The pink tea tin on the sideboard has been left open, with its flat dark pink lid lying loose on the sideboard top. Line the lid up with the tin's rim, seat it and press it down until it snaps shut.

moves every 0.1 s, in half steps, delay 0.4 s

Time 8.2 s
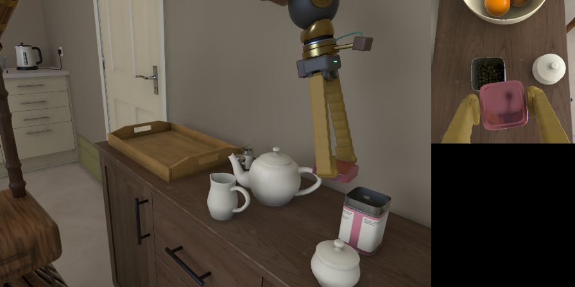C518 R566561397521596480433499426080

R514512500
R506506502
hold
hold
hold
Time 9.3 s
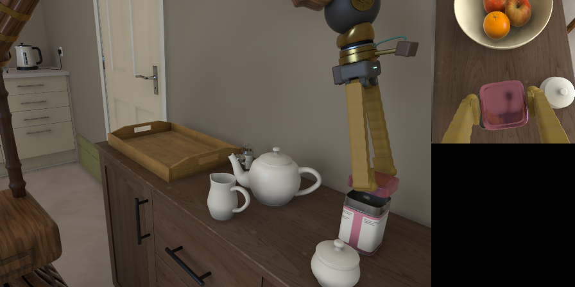C518 R579563388521595478428500431080

R500516502
R498512500
R500510500
R502508500
R504504500
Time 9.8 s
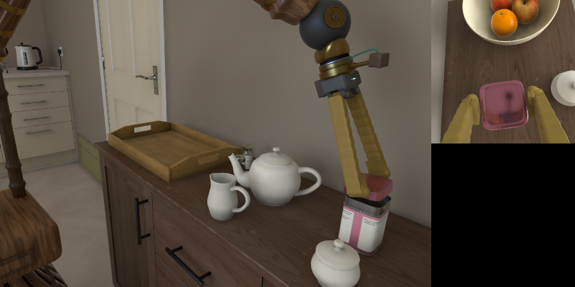C518 R579568393533592477428509432080

R506502500
R508502500
R508502500500500502500
R504504500500500506500
R502506500502500510500
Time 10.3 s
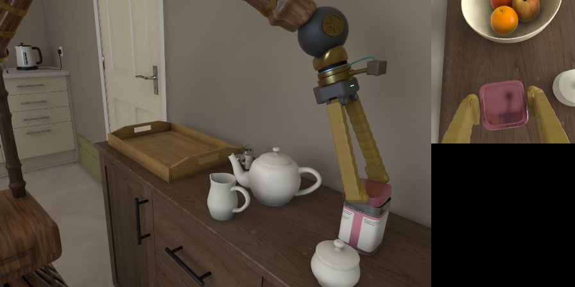C518 R579571393533591477428509431080

R502506500502500512500
R502506500500500512500
R500506500500500510500
R498506500500500508500
R496504500500500506500
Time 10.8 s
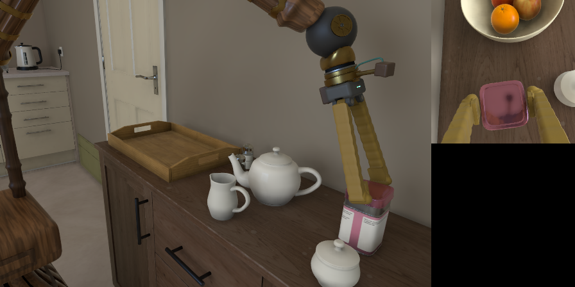C518 R581572393529593477427506431080

R496504500
hold
hold
hold
R500502500
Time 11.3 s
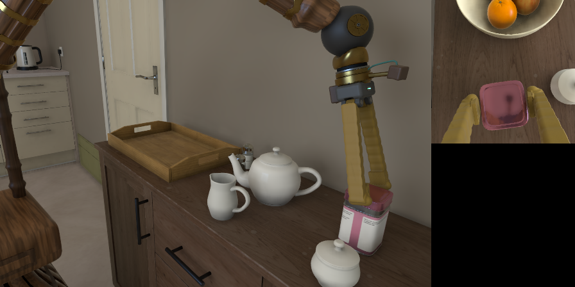C518 R580574393521595477427499431080

R500508500
R500510500
R498510500
R498510500
R498516500
R498520500
